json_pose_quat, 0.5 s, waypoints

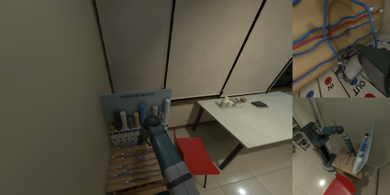R 644 61 836, 54 -51 -67, 2 80 -60, 2, tips 17 34 107, 19 57 108, 7 45 63. Camera 28 156 1775, 83 -16 -54, -19 -98 0
{"arm": {"position": [0.644, 0.061, 0.836], "rotation": [0.270, -0.078, 0.910, -0.305], "gripper": 0.002, "thumb": [0.017, 0.034, 0.107], "index": [0.019, 0.057, 0.108], "middle": [0.007, 0.045, 0.063]}}

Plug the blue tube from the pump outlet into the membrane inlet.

{"arm": {"position": [0.657, 0.061, 0.837], "rotation": [0.276, -0.064, 0.910, -0.304], "gripper": 0.000, "thumb": [0.022, 0.063, 0.086], "index": [0.025, 0.031, 0.086]}}
